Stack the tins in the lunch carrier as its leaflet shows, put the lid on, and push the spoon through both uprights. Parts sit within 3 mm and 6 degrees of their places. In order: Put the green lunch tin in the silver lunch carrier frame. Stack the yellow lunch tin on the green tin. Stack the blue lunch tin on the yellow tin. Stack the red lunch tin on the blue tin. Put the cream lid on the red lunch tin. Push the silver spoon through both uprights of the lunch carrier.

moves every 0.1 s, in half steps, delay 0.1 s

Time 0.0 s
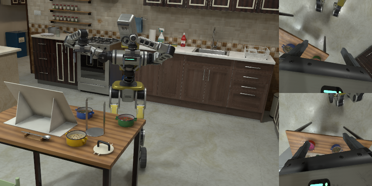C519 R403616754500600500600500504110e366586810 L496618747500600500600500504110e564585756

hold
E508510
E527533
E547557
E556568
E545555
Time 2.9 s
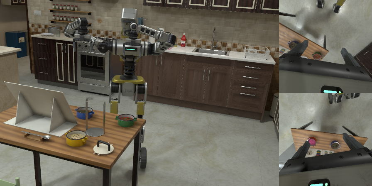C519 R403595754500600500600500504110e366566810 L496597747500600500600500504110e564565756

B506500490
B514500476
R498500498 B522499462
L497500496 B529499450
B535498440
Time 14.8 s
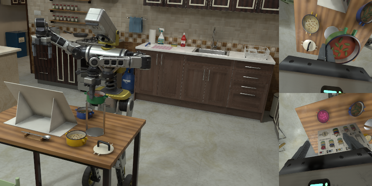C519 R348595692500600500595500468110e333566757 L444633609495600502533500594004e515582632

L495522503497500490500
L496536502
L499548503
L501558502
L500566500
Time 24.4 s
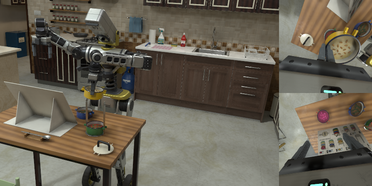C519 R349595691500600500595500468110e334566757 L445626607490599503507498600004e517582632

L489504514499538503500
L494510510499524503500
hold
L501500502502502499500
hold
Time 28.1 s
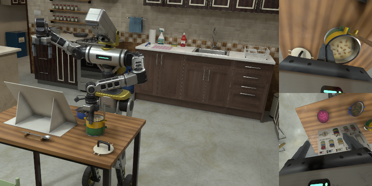C519 R349595692500600500595500468110e334566757 L443672609500600500531500595004e510602631

hold
hold
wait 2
L500478500
L500450500
L497420504
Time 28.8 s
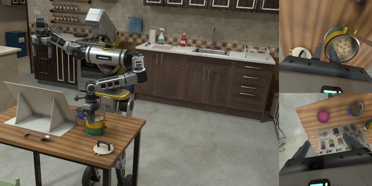C519 R349595691500600500595500468110e334566757 L443669609500600500531500595024e510601631

L495398507
L488388517
L480390528
L469408545500502500500
L458434559
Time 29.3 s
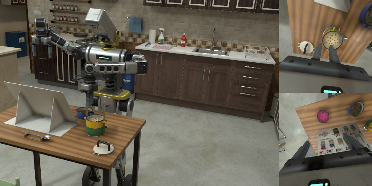C519 R349595692500600500595500468110e334566757 L440641614500600500531500595024e510589630

L447472576
L439506587500502500500
L439536591502504499500
L440554590502504499504
L445566586500504500500
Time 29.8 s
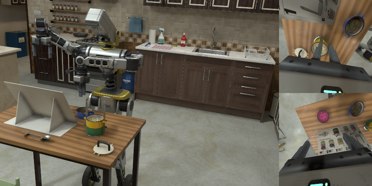C519 R349595692500600500595500468110e334566757 L424640636501600500534500594027e497585631

L451572585500506500497
L461578582501508502500e445530514
Re500498500 L472584579501510502500e452538515
L488588569501512502500
L499586556501514502500
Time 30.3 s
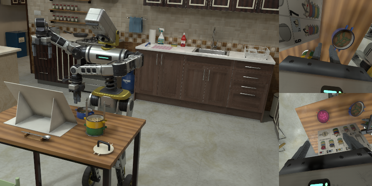C519 R348595692500600500595500468110e334566757 L412662659501600500541500591025e480595635

L507566537498512501500
L510544520500508500500
L506522508501504502500
L503506501
hold
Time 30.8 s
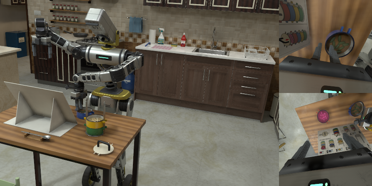C519 R349595692500600500595500468110e334566757 L414675666500600500548500588025e477603636

hold
hold
L500520500
L501538502
L499542503502502499500
L500536500
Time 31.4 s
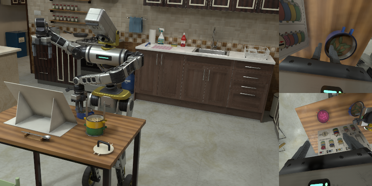C519 R349595692500600500595500468110e334566757 L414680667500600500548500588025e477606637

L500522500
hold
hold
L500500500498500501475
hold
hold
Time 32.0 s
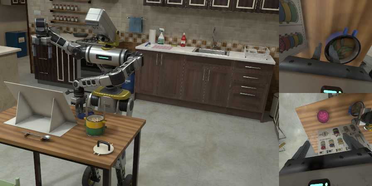C519 R349595692500600500595500468110e334566757 L414684666500600500548500588025e476608638

hold
hold
hold
L502478499
L503452496
L509424487
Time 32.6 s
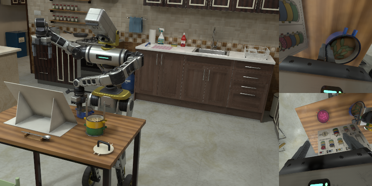C519 R348595691500600500595500468110e334566757 L414681666500600499548501588004e477607637

L517404476
L524394463
L529394456502498499500
L533396450503496501500
L536400446501496502500
